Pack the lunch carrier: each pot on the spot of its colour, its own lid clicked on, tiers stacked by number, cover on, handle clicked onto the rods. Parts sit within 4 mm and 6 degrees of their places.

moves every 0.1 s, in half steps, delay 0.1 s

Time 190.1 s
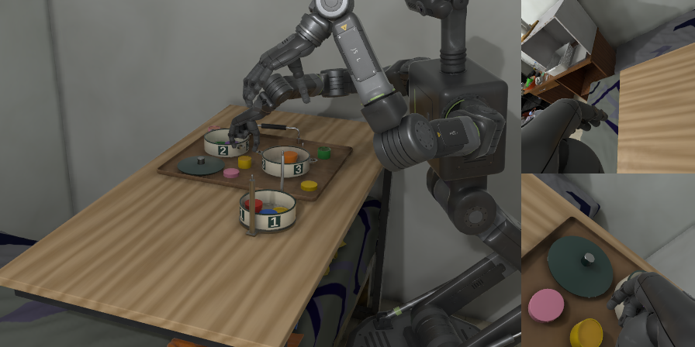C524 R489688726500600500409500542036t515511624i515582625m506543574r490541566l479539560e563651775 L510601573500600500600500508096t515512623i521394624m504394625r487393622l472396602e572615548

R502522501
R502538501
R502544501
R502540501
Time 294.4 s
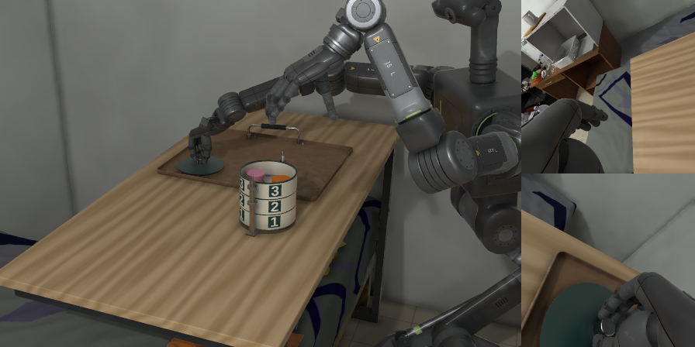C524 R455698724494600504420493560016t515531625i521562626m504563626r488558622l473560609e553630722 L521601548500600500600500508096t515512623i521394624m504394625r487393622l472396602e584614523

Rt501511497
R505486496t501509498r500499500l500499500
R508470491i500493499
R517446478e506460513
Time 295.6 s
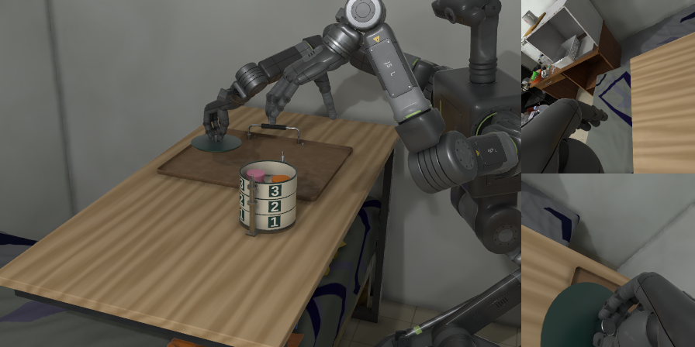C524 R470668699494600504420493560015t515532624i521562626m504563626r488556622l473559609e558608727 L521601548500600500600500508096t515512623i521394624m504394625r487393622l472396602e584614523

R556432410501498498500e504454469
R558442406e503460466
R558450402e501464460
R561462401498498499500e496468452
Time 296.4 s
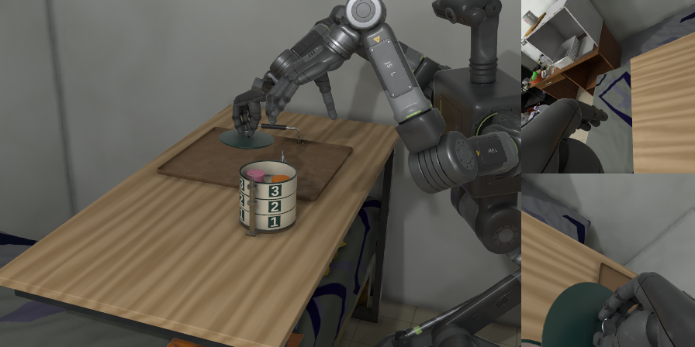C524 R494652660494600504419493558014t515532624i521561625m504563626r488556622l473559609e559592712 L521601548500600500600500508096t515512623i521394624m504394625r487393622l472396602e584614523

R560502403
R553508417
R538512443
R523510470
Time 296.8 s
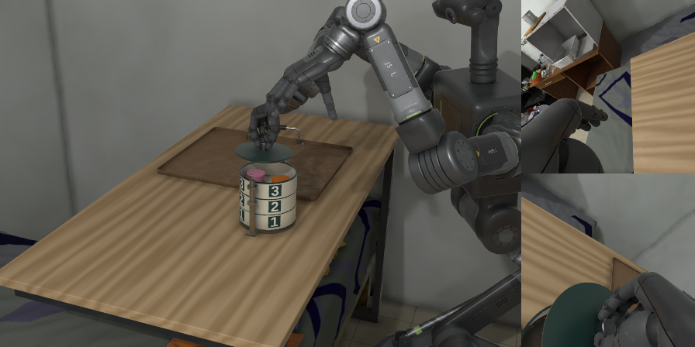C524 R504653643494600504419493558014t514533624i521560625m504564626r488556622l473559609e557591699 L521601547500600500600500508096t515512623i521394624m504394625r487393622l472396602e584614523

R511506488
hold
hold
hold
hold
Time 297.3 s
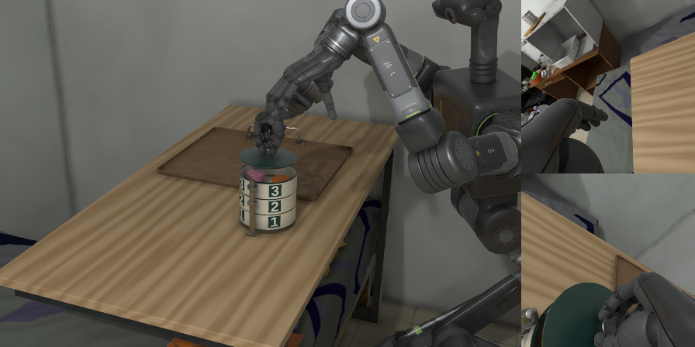C524 R506655638494600504419493558014t514533624i521560625m504564626r488556622l473559609e556592695 L521601548500600500600500508096t515512623i521394624m504394625r487393622l472396602e584614523

Rt502513496m500493497
R502494504
R503494507
hold
hold
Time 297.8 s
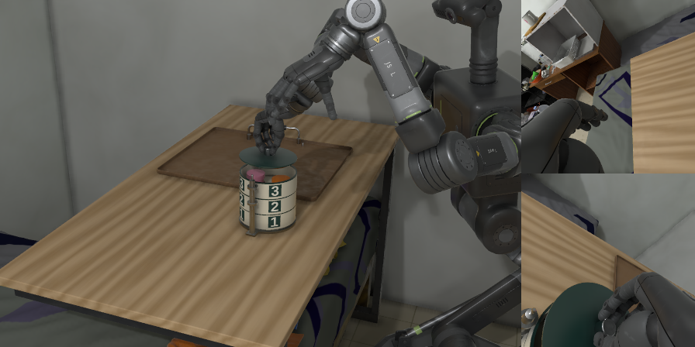C524 R506655639494600504418493557014t515532624i521560625m504563626r488556622l473559609e557592696 L521601547500600500600500508096t515512623i521394624m504394625r487393622l472396602e584614523

hold
R501510498503500495500
R502522494504500493500
R502536494503500495500e492516480
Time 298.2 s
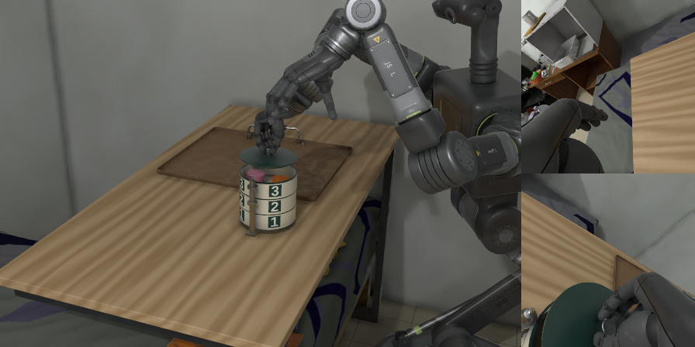C524 R506655639495600504418493558014t515532624i521560625m504563626r488556622l473559609e556592695 L521601548500600500600500508096t515512623i521394624m504394625r487393622l472396602e584614523

R501538498e493514488
R501532503
R502522504500500500500
hold
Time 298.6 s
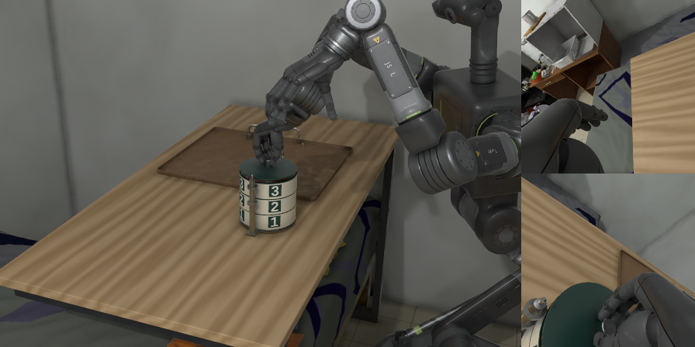C524 R506663638497600506418494557014t515532624i521560625m504563626r488556622l473559609e555595693 L521601547500600500600500508096t515512623i521394624m504394625r487393622l472396602e584614523

hold
R502498501
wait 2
Rt500506498i500497499m500496498
Rt499500500i500499500m500499500
Rt500499500i500501500m500501500r500501500l500501500
R503496502t500499500i500502500m500502500r500502500l500502500
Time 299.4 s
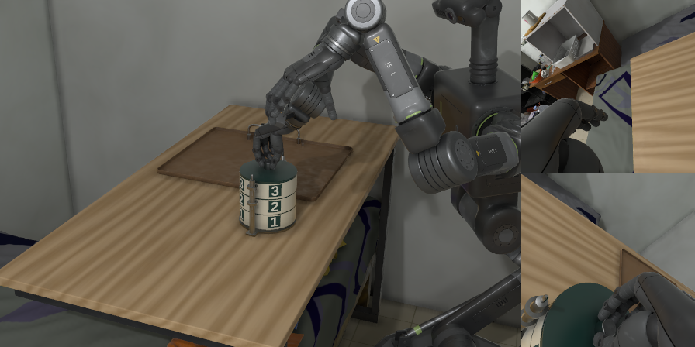C524 R506664638497600506418495557016t514531624i521561626m504564626r488556622l473559609e554596693 L521601547500600500600500508096t515512623i521394624m504394625r487393622l472396602e584614523

Rt500498500i500503500m500503500r500503500l500503500
R502494504t500498500i500503500m500503500r500504500l500504500
R501482506t500492500i500508500m500507500r500513500l500509500
R503466514m500505500r500512500l500510500
R504452541500502500500l500509500
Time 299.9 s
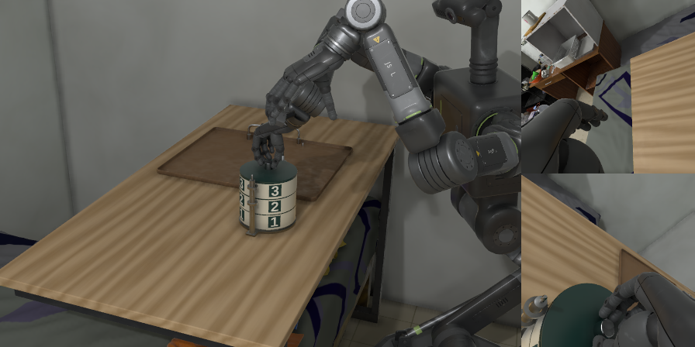C524 R506663638497600506418495557025t514527624i521566625m504569626r488563622l473565609e555596693 L521601547500600500600500508096t515512623i521394624m504394625r487393622l472396602e584614523

R505450571500508500500t501498500r500503500
R505462597500520500500e519478568
R504478609499530502500e520482567
R505488614500532500500
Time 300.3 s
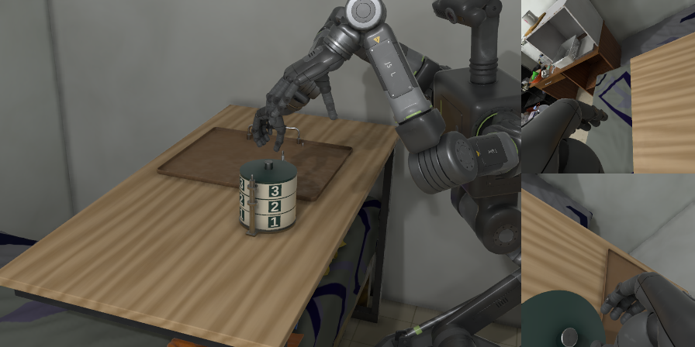C524 R507655647498600506420495560034t515522624i521571625m504572626r488572622l473573609e558591703 L521601547500600500600500508096t515512623i521394624m504394625r487393622l472396602e584614523

R507490613500528500500
R508496614500526500500
R507496615500526500500e527502571
R507498615500526500500e531502569
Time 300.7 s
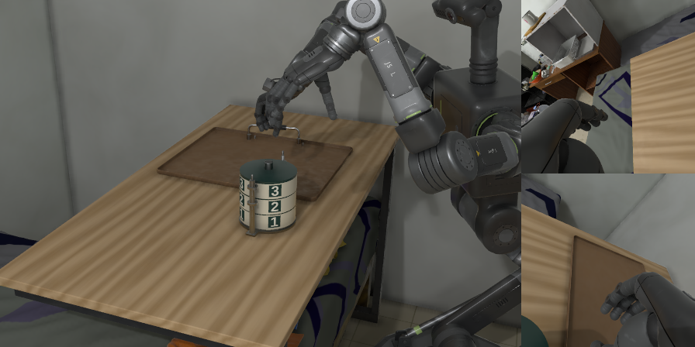C524 R508653673498600506436495577034t515522624i521571625m504572626r488572622l473573609e562590719 L521601547500600500600500508096t515512623i521394624m504394625r487393622l472396602e584614523

R505502614500524500500e533508570
R507506613500524500500e530516566
R505508614500526500500e533516563
R507512613502526501500
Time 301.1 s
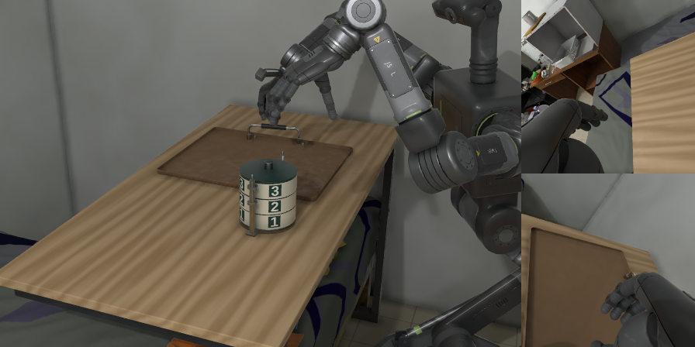C524 R509654696499600505451495587034t515522624i521571625m504572626r488572622l473573609e569592733 L521601548500600500600500508096t515512623i521394624m504394625r487393622l472396602e584614523

R507514613502524501500
R507520613500524500500
R507524613499524502500e533524548
R508528611501526503500
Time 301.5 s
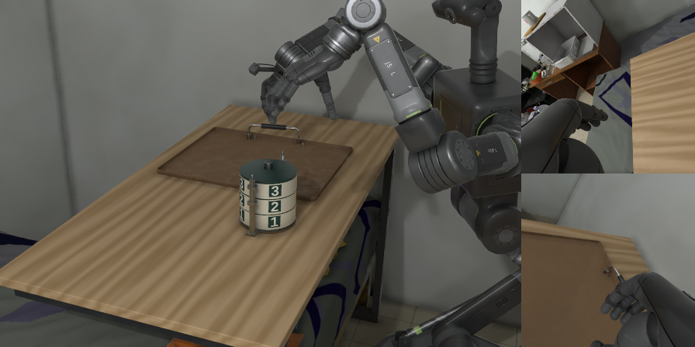C524 R509656715500600506464495593034t515522624i521571625m504572626r488572622l473573609e575597745 L521601548500600500600500508096t515512623i521394624m504394625r487393622l472396602e584614523

R506528610502526501500
R505532607502524501500
R507534605500522500500e523544537
R507536605500524500500
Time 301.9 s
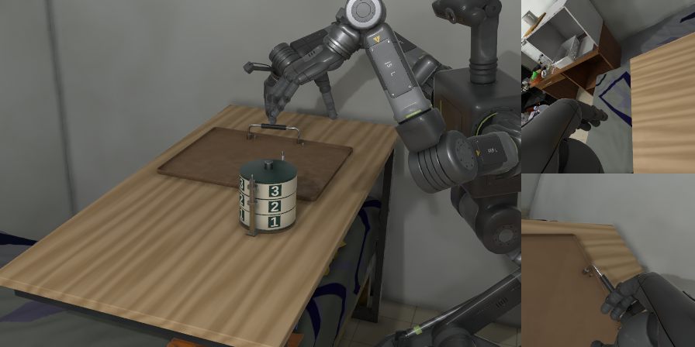C524 R510663740500600505483495598034t515522624i521571625m504572626r488572622l473573609e581603753 L521601548500600500600500508096t515512623i521394624m504394625r487393622l472396602e584614523

R507536608502524501500
R507538605501526503500e516542523
R506538603501526503500
R505538600502526501500
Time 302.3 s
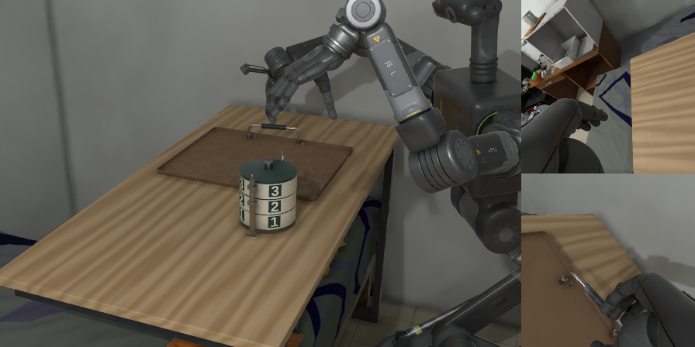C524 R511670759501600505498495600034t515522624i521571625m504572626r488572622l473573609e585611759 L521601548500600500600500508096t515512623i521394624m504394625r487393622l472396602e584614523

R505534593502524501500e498534506 Le499498502
R505530568
R504526544
R504512519
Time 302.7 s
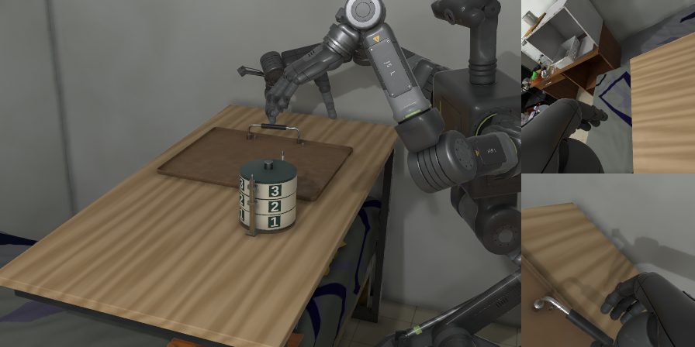C524 R512679780501600505515495599034t515522624i521571625m504572626r488572622l473573609e585618761 L521601548500600500600500508096t515512623i521394624m504394625r487393622l472396602e584615523

R503502507
R501496498
hold
hold
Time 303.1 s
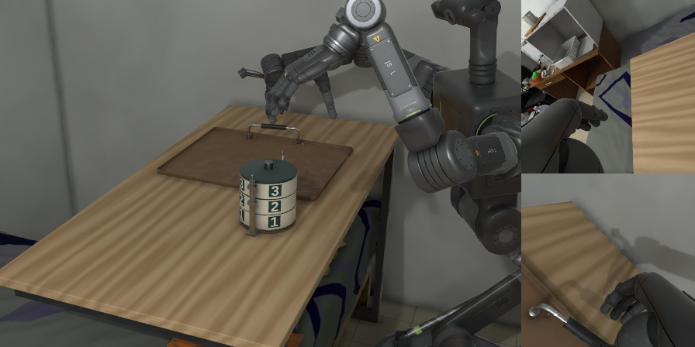C524 R512681783501600505515495599034t515522624i521571625m504572626r488572622l473573609e586619761 L521601548500600500600500508096t515512623i521394624m504394625r487393622l472396602e584615523

hold
R502498497500502500500
R503496495
hold
R502496497
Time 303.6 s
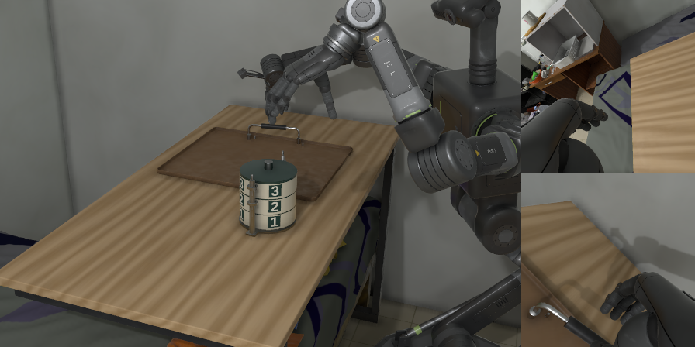C524 R512681783501600505516495599034t515522624i521571625m504572626r488572622l473573609e585619761 L521601548500600500600500508096t515512623i521394624m504394625r487393622l472396602e584615523

hold
hold
R501508498t500504500i500498500m500498500r500498500l500498500
R503518499t500508498i499496499m501497499
R503530499t500503500i500498500m500498500
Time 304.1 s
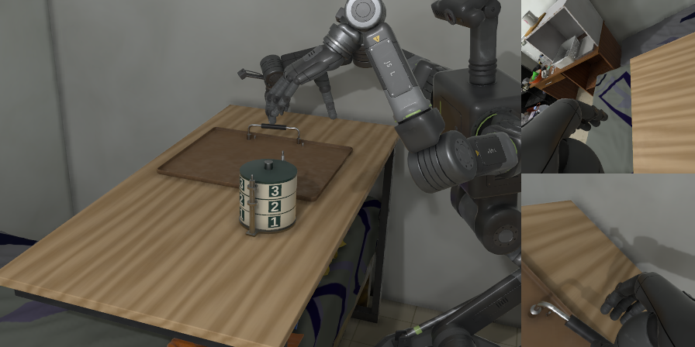C524 R512682782501600505516495599033t515523624i521570625m504571626r488571622l473573609e585619761 L521601548500600500600500508096t515512623i521394624m504394625r487393622l472396602e584615523

R503536499t500499500m500499500
R501536498i500501500
R501526498i500501500
R502512497
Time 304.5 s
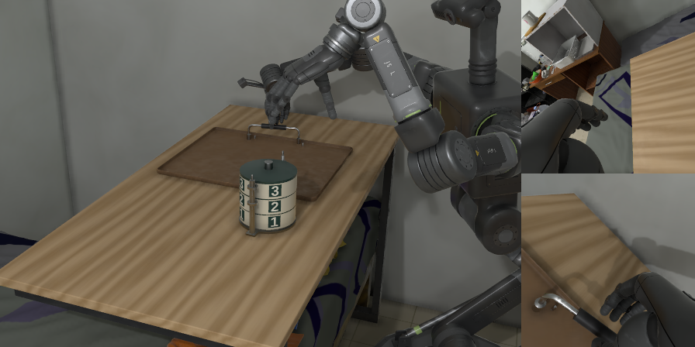C524 R512689782501600505516495599028t515525624i521568625m504569625r488570622l473572609e584622761 L521601548500600500600500508096t515512623i521394624m504394625r487393622l472396602e584615523

R504502498
hold
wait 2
Rt500504500i500495500m500495500r500495500l500495500
hold
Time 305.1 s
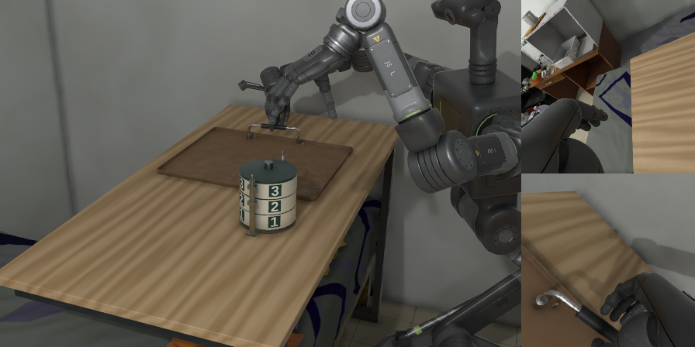C524 R512691782501600505516495599029t515525624i521569625m504569625r488570622l473572609e584622761 L521601548500600500600500508096t515512623i521394624m504394625r487393622l472396602e584615523

Rt500504500i500495500m500494500r500495500l500495500
Rt500503500i500495500m500494500r500495500l500495500
Rt500503500i500495500m500494500r500495500l500495500
Rt500503500i500495500m500494500r500495500l500495500
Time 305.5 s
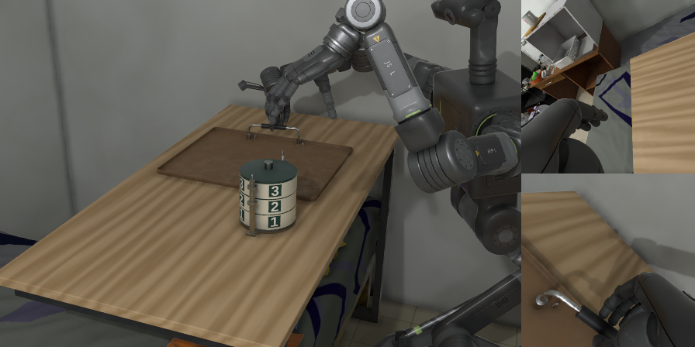C524 R512691782501600505516495599019t515529624i521564625m504563626r488564622l473566609e584622761 L521601548500600500600500508096t515512623i521394624m504394625r487393622l472396602e584615523

Rt500499500i500495500m500499499r500495500l500495500
Rt500503499i500498499m500499499r500494500l500494500
Rt501509498i500498499m500498499
Rt501514496i499496498m500497499r500498499
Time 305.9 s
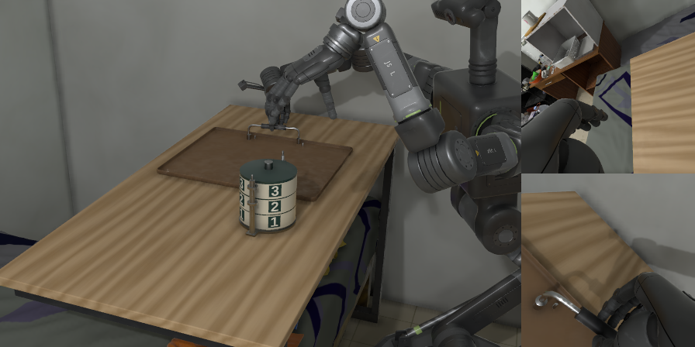C524 R512691782501600505516495599015t515529624i521559626m504559625r488558622l473559609e584622761 L521601548500600500600500508096t515512623i521394624m504394625r487393622l472396602e584615523

Rr500497499
Ri500493498m501496499l500499500
R502488494t500511497r500498499
R500474486m500496498r501497499
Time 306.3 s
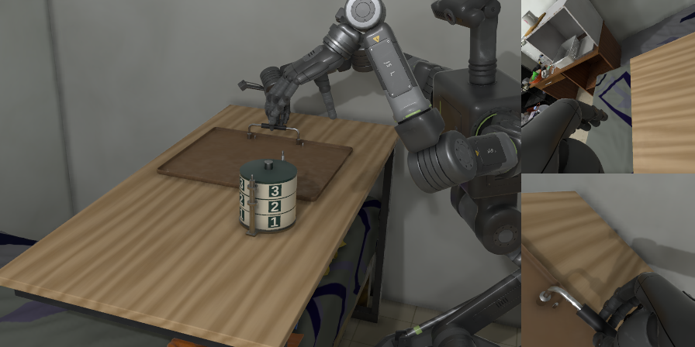C524 R512691782501600505516495599012t516532624i521560625m504558625r487556622l473556609e584622761 L521601548500600500600500508096t515512623i521394624m504394625r487393622l472396602e584615523

R499462466502496501500r501498499
R499456444502490501500
R499460422500482500500
R498462410500474500500
